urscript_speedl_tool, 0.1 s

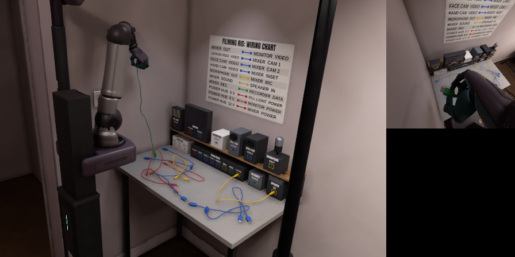R -289 309 1785, -27 89 36, 96 28 1, 4, tips 18 33 107, 18 60 108, 7 44 63, -10 42 57, -21 38 54. Base. Camera 858, 2 34 94, 100 -5 0

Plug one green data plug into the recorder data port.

speedl(in_tool([0.028, -0.026, -0.075, 0.00, -0.01, 0.05]), a=5)
rq_move(255)
set_thumb([0.000, 0.000, 0.000])
set_index([0.000, 0.000, 0.000])
set_middle([0.000, 0.000, 0.000])
set_ring([0.000, 0.000, 0.000])
set_little([0.000, 0.000, 0.000])
set_base([0.000, 0.000, 0.00])
